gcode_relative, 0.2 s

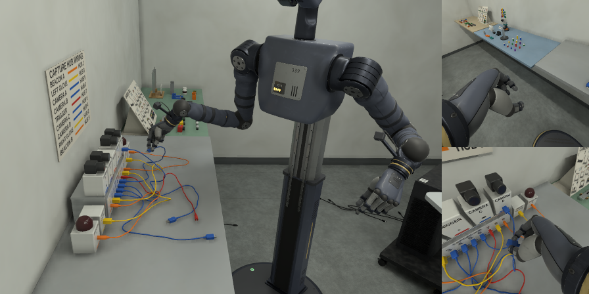R 340 -497 159, 50 9 -86, -13 -97 -18, 2, tips 15 32 124, 16 58 125, 6 40 64, -10 38 59, -20 38 54. L 265 371 241, 19 -49 -85, -93 -36 0, 17, tips 15 -24 124, 15 -69 126, 6 -43 74, -9 -40 66, -21 -39 60. Base. Camera 1180 630 776, -69 -60 -40, -67 74 5

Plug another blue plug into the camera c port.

T1 G91 G1 X11.7 Y-4.1 Z-1.1 A-2.6 B-1.3 C-9.1 S0.0
T2 G91 G1 X0.0 Y0.0 Z0.0 A0.0 B0.0 C0.0 S17.0
